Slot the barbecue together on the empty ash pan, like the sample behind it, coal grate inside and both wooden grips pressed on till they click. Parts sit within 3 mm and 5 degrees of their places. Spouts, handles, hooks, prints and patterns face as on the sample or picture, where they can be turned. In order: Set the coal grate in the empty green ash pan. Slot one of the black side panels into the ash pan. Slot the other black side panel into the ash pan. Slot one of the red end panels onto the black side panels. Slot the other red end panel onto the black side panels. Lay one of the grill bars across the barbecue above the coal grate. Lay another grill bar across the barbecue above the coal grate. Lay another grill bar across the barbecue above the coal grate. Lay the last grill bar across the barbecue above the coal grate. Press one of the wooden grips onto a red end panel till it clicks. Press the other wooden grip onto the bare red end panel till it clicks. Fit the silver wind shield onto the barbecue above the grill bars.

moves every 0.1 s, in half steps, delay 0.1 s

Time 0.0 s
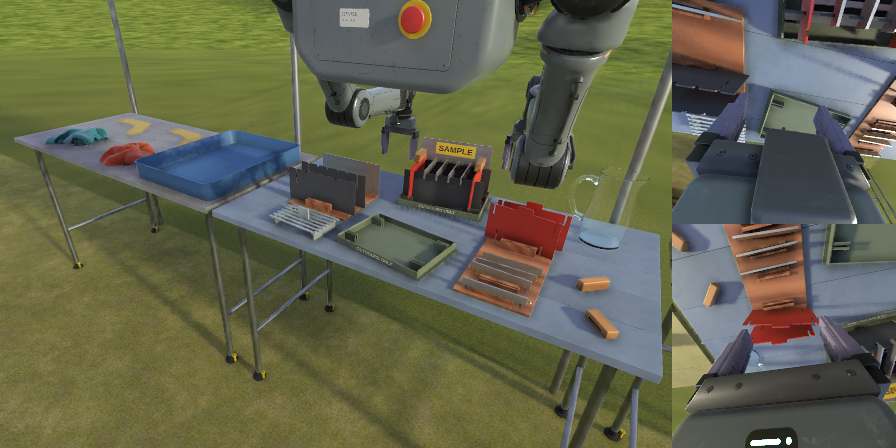C528 R628603523500600500416500555094e595565440 L550617595500600500584500445094e505557517

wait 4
L486500497
L466500494
L443502487
L425500483
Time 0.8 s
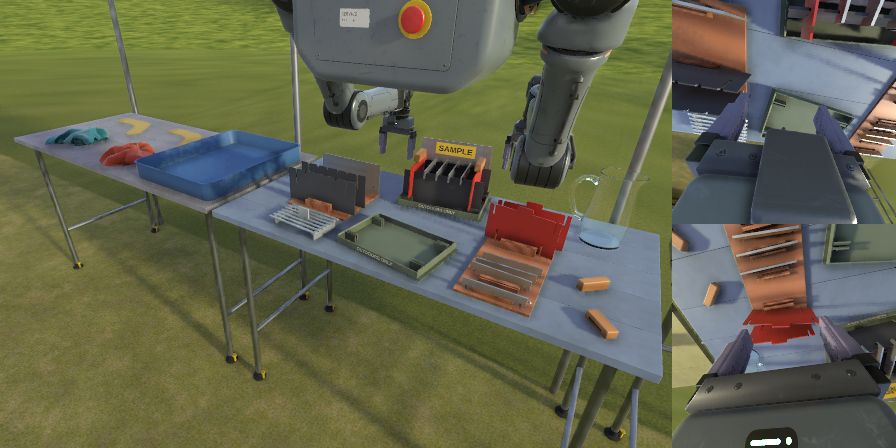C528 R628603523500600500416500555094e595565440 L543617593500600500584500445094e501560513

L415500476
L408500472
L408502467
L410502466e452524452
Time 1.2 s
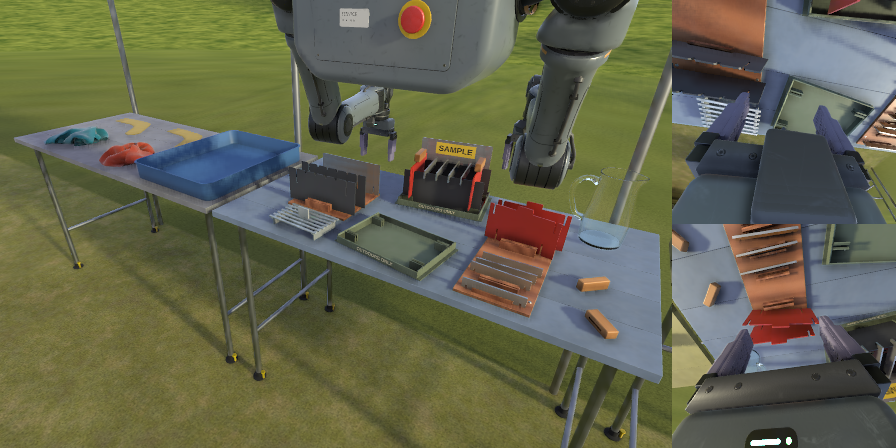C528 R628603523500600500416500555094e595565440 L526616588500600500584500445094e491567503

L412500461
L414500455
L416502449
L420502446
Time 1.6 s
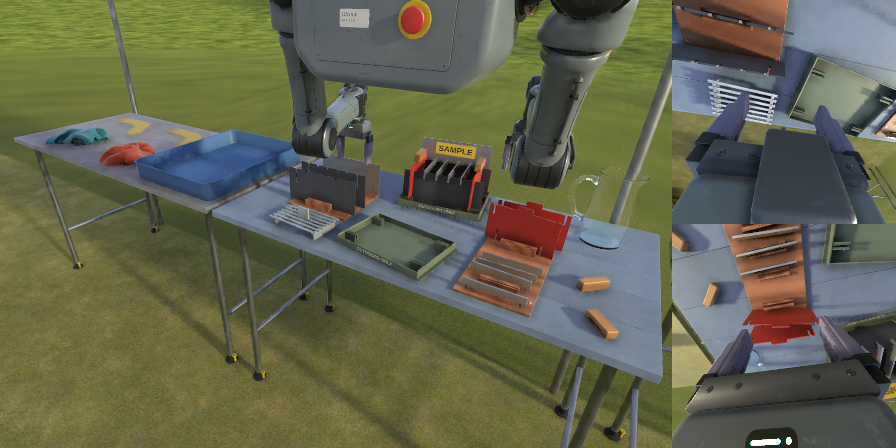C528 R628603523500600500416500555094e595565440 L507616579500600500584500445094e482571490

L423500443
L427500438
L434502437
L441502441e481500437
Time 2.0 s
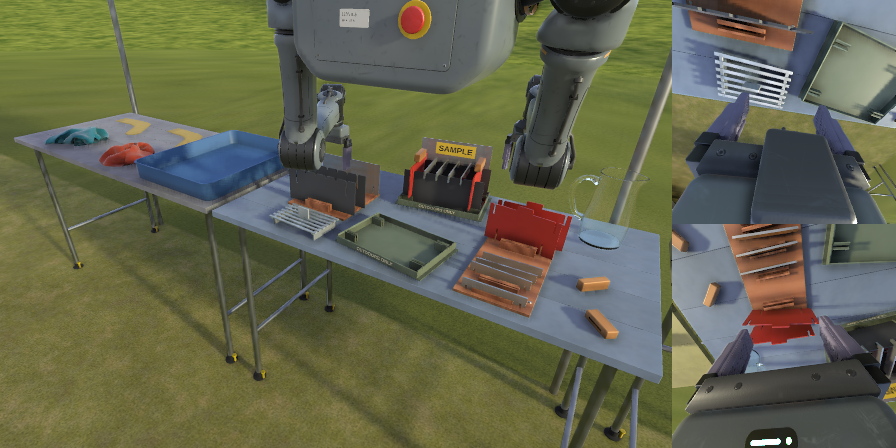C528 R628603523500600500416500555094e595565440 L489617564500600500584500445094e477573475

L457500456
L471500470
L487500484
hold
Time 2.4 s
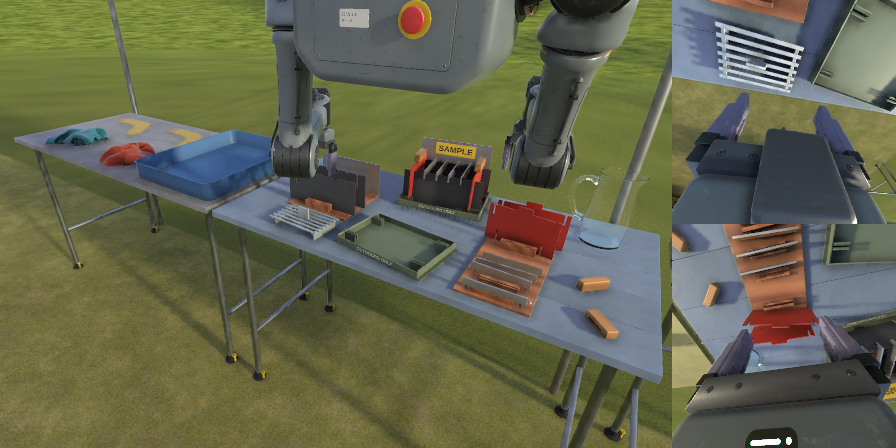C528 R628603523500600500416500555094e595565440 L482617557500600500584500445094e476573467

hold
hold
B501506504
B502516510
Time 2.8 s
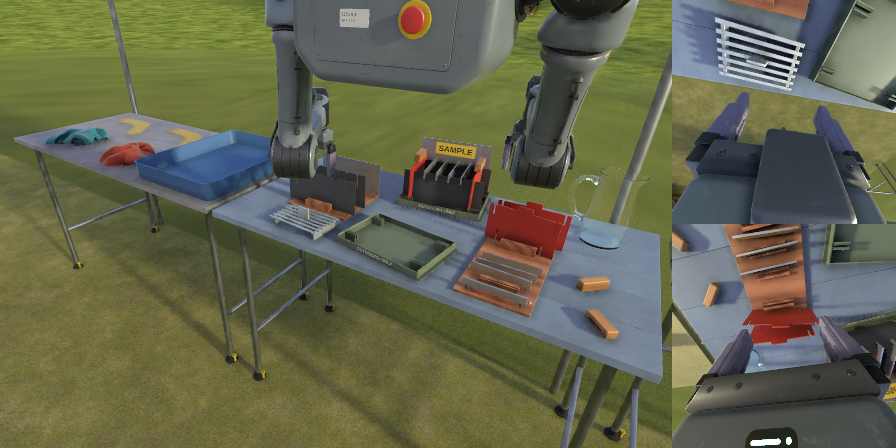C528 R627603523500600500416500554094e595565441 L481617557500600500584500446094e475573467

B503527517
B503537524
B504546530
B505553535
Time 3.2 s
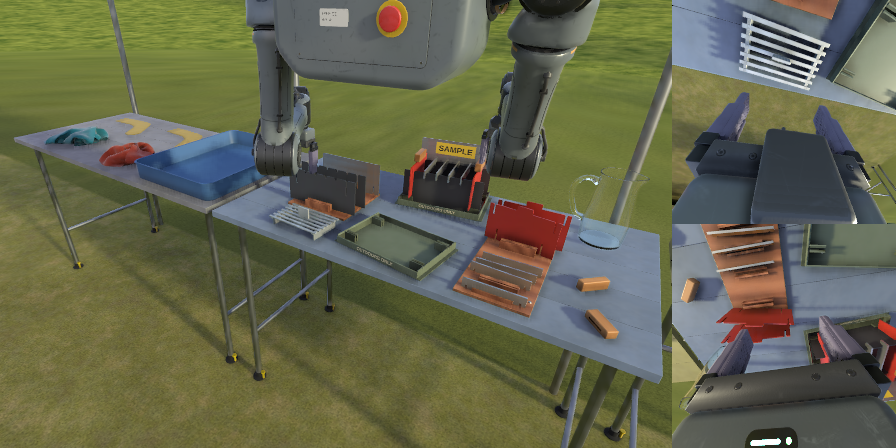C528 R609603540500600500413500548094e582565455 L460617563500600500587500451094e460573473

B505559539
B505563541
B505565542
B505565542
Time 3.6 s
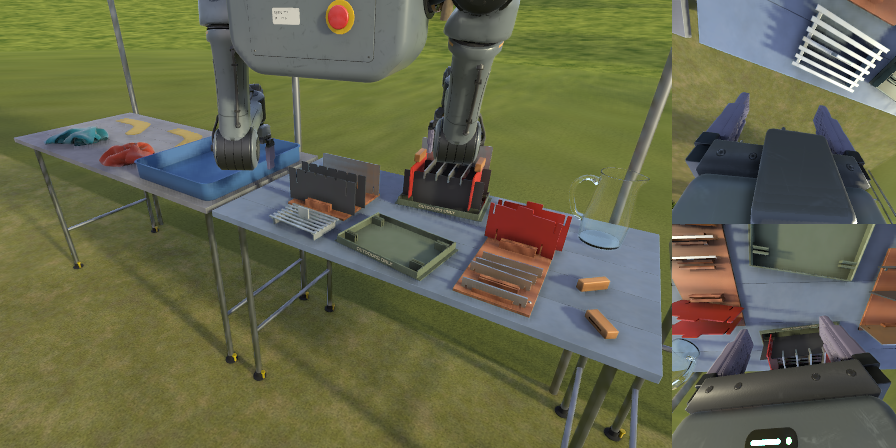C528 R572603566500600500407500537094e556565478 L423617570500600500593500463094e434573481

B505564541
B505559539
B504553535
B504546530
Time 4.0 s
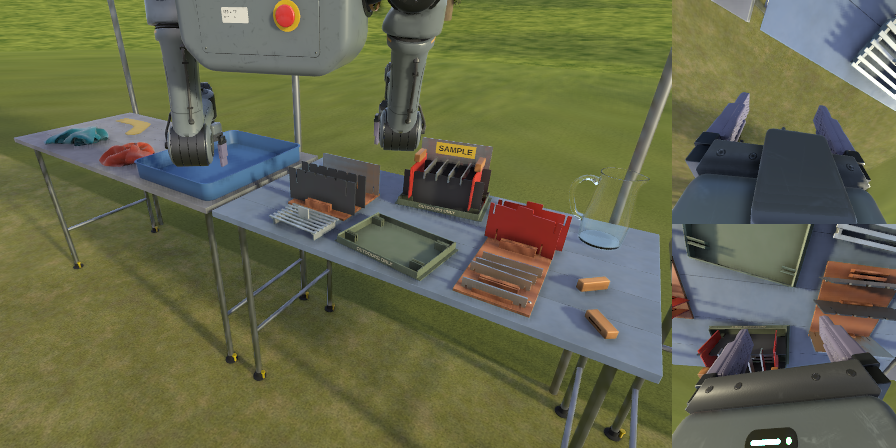C528 R535603586500600500403500526094e530565497 L385616573500600500597500474094e408573486

B504537524
B503527518
B501516511
B501508504
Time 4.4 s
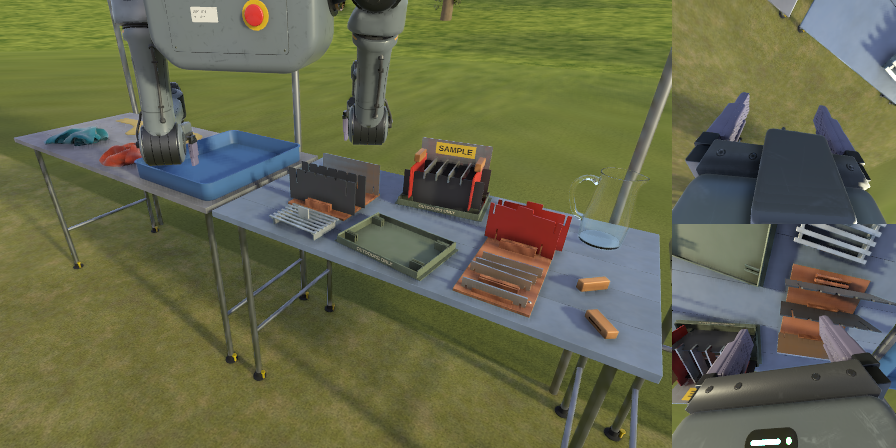C528 R515603594500600500402500520094e516565505 L367616572500600500598500480094e395573487

B505510502
B511522503
B517536505
B521545506
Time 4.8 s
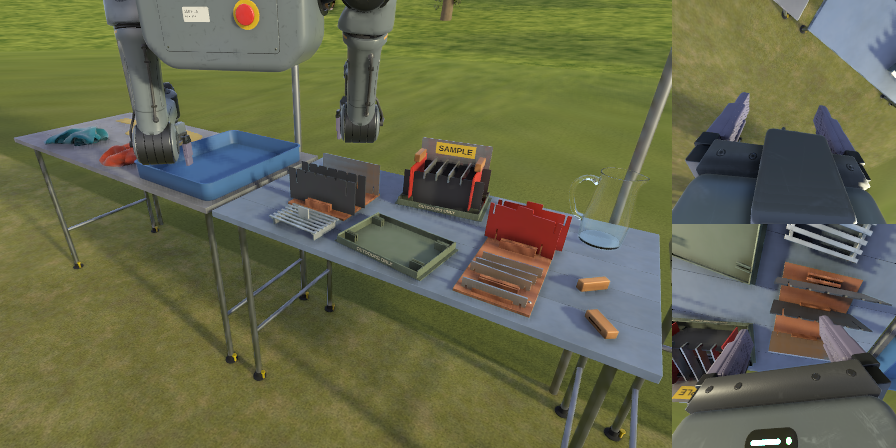C528 R507603600500600500402500519094e507565512 L359617577500600500598500481094e386573492

B522547507
B520542507
B515532505
B509518502
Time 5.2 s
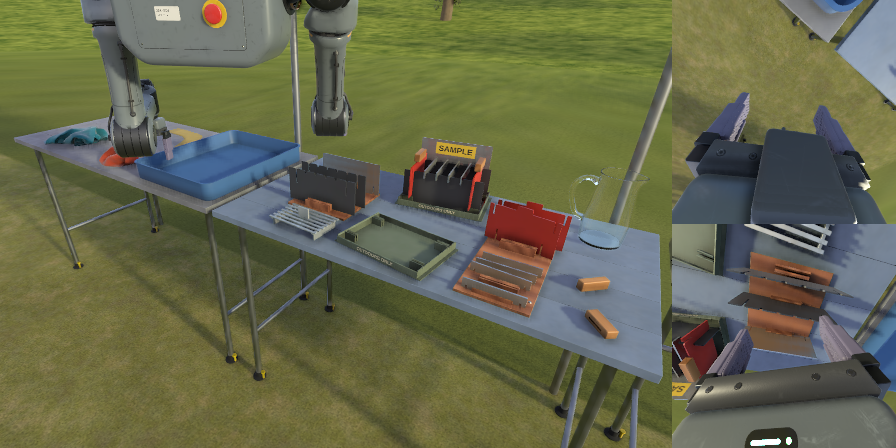C528 R488603614500600500402500517094e491565525 L340616588500600500598500482094e370573503

hold
hold
hold
hold
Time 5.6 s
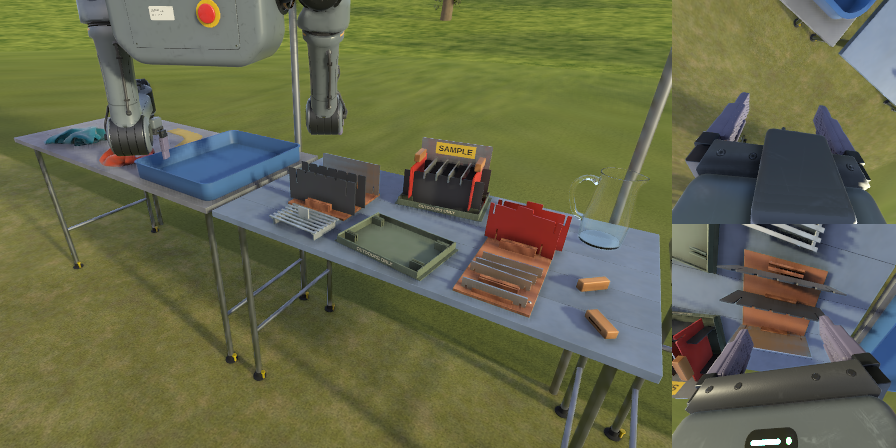C528 R487603614500600500402500518094e490565526 L340617588500600500598500482094e369573504

hold
hold
hold
R500496504503500499500
R498490516507496494500
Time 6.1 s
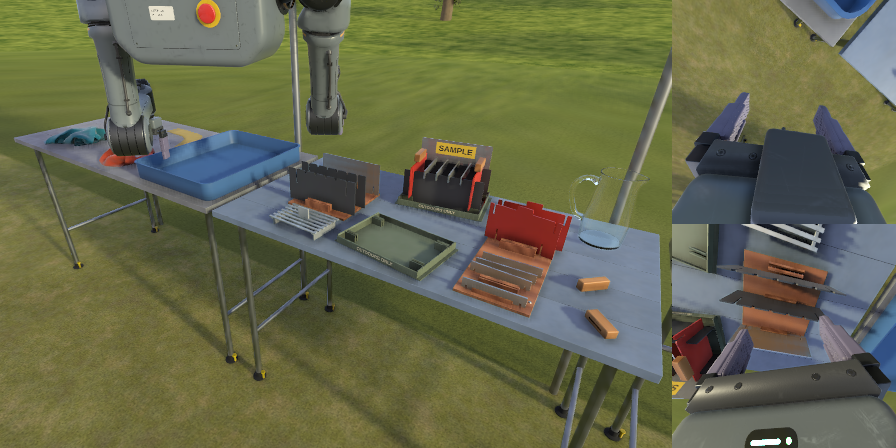C528 R487602615500600501402500517094e490565526 L340617588500600500598500482094e369573504

R494478532514492490500
R489466547522490487500
R480456559530486483500
R468448567536480479500
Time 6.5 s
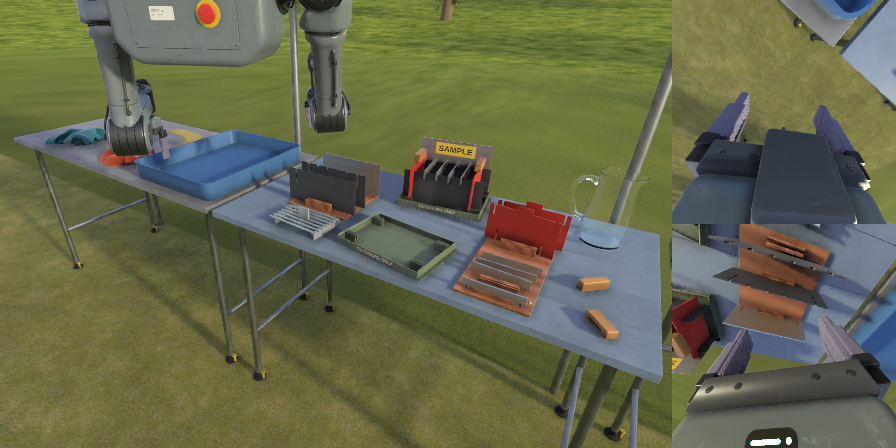C528 R484595625510598517401508510094e494564529 L340617588500600500598500482094e369573504

R455442569539474481500
R437440564542468484500
R419446551542464486500e543478527
R404458532538458489500e551472530
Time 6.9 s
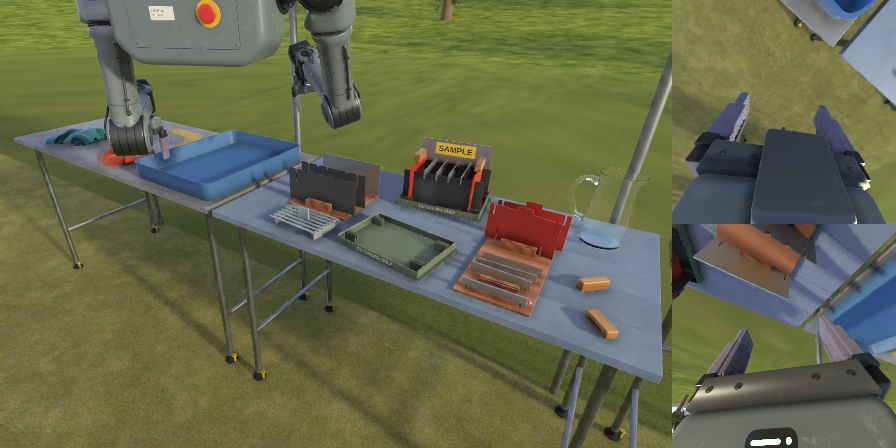C528 R471583638515586548403521492094e503560534 L339617588500600500598500482094e369573504

R395476507533450493500e556470527
R393504477521448495500e555470523
R404534449510448497500e557466519
R423562422497448497500e558464516
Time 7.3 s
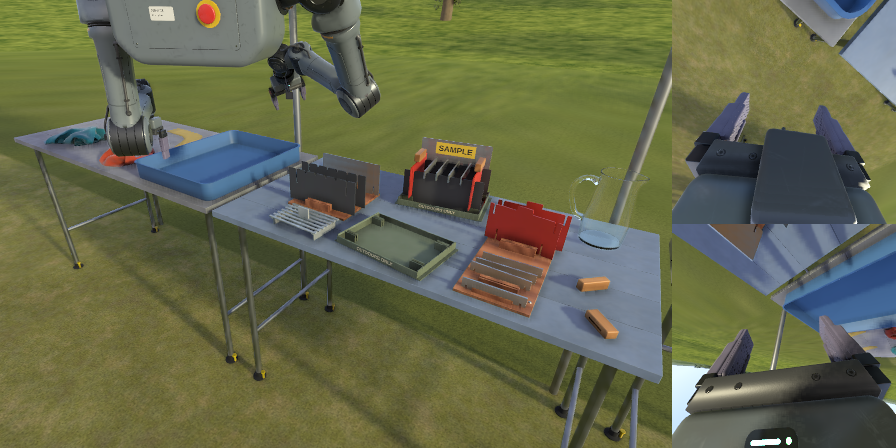C528 R449583634497576565413529461094e515552540 L339616588500600500598500482094e369573504

R451586396484452496500e557464513
R484600377472458494500e556462510
R517606363463464490500e553462507
R547604359457474488500e550462504
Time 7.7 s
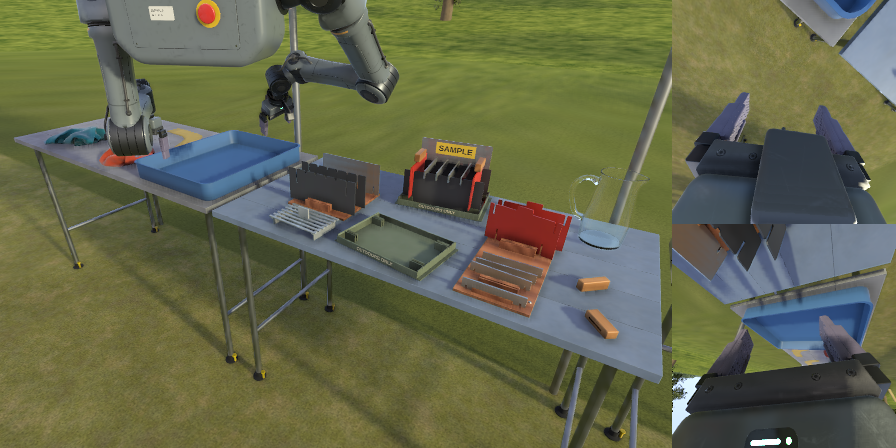C528 R444603608482586548431524431094e527544542 L340616588500600500598500482094e369573504

R570594360456482486500e546464502
R584578367457488484500e542466501
R591562378460494483500e534470500
R584544395464498482500e528474500
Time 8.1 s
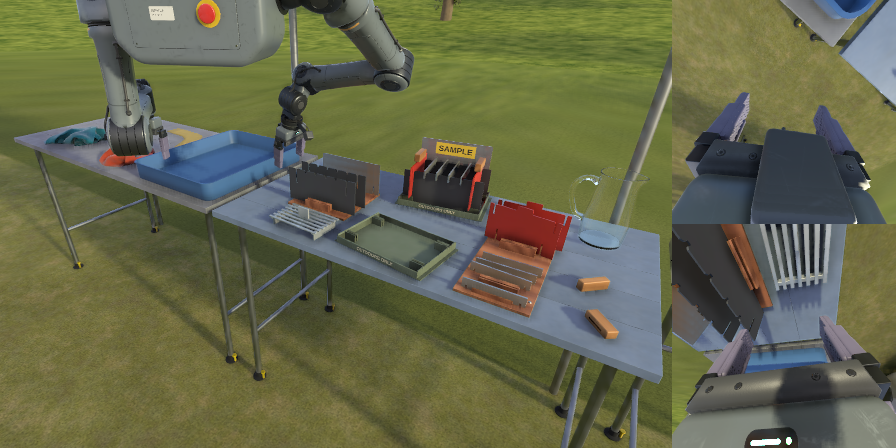C528 R464622577492599514441507420094e537537542 L340617588500600500598500482094e369573504

R573530414470500484500e519478501
R558520436477500487500e515484499
R536510460486500491500e508492501
R515504482e504496501
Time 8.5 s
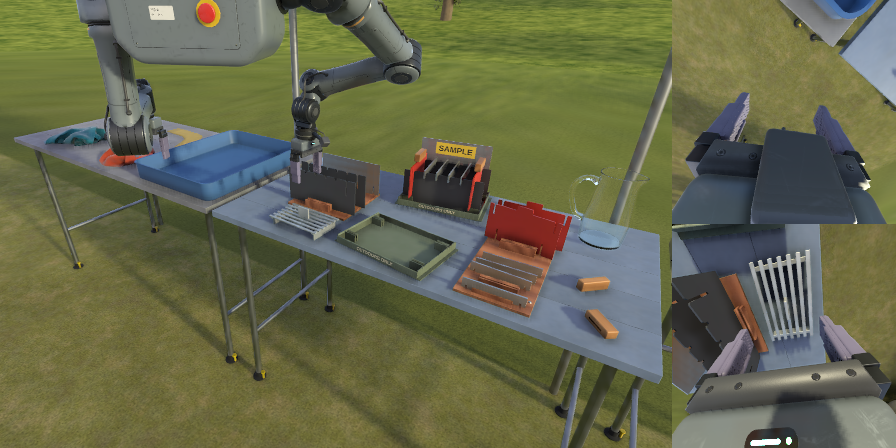C528 R475626565500600501441501419094e541533542 L340617588500600500598500482094e369573504

R503500497
hold
hold
hold
R500506500 L500504500
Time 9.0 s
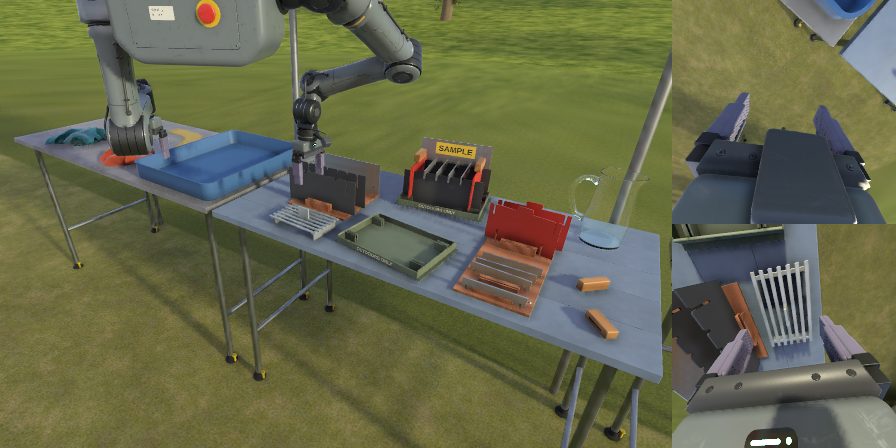C528 R475626565500600500441500419094e541533542 L340617588500600500598500482094e369573504

R500518500e500518500 L500518500e500518500
R500534500e500536500 L500534500e500536500
R500546500e500546500 L501546498e500544500
R500552500e499546497 L500552500e503542499
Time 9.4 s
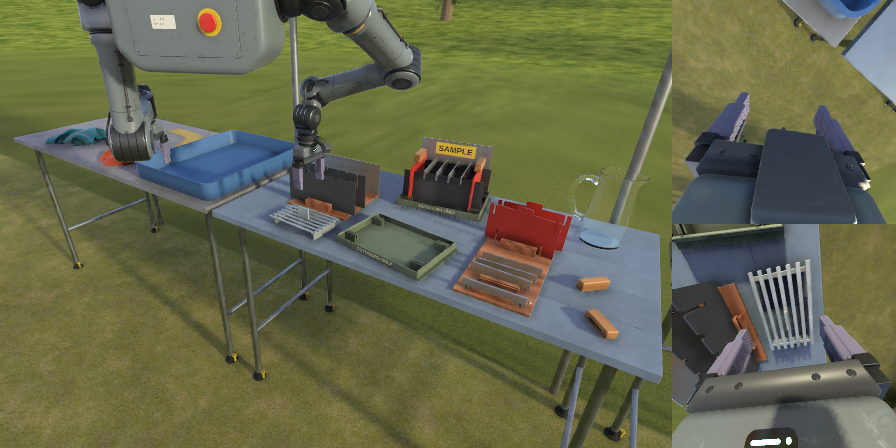C528 R475633565500600500441500419094e541540542 L340623588500600500598500483094e369579504

R500546500e498544499 L500548500e502540501
R500542500e500540500 L500542500e500540500
R500540500e500540500 L499538502e500540500
R501538498e500540500 L500538500e500540500
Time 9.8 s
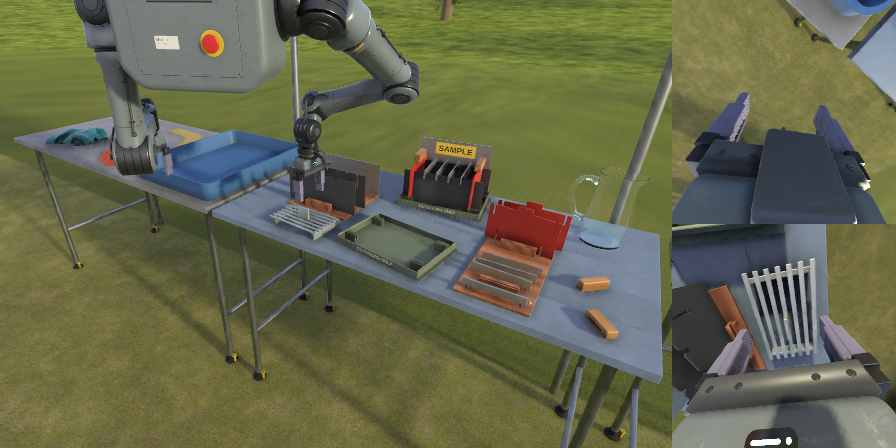C528 R475643565500600500441500419094e540549542 L340633588500600500598500482094e369588504

R500528500e503536503 L500528500e498540499
Re503522503 L500514500e497528501
L500502500
hold
